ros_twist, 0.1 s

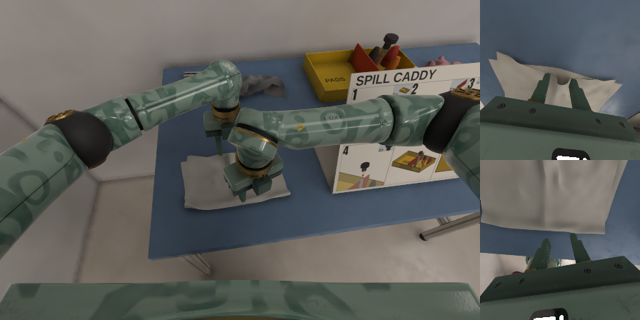R 340 -28 68, -2 -1 -100, 46 -89 0, 39. L 488 31 34, -17 -1 -99, 13 -99 -1, 38. Base. Head 0 57. Camera 125 0 542, 54 0 -84, 0 -100 0

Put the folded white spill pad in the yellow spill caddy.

right_twist: {linear: {x: 0.012, y: 0.066, z: -0.032}, angular: {x: -0.01, y: -0.03, z: -0.61}}
right_gripper: {position: 0.039}
left_twist: {linear: {x: 0.000, y: 0.000, z: 0.000}, angular: {x: 0.00, y: 0.00, z: 0.00}}
left_gripper: {position: 0.038}
cmd_vel: {linear: {x: 0.000, y: 0.000}, angular: {z: 0.00}}
head: {pan: 0.00, tilt: 0.00}
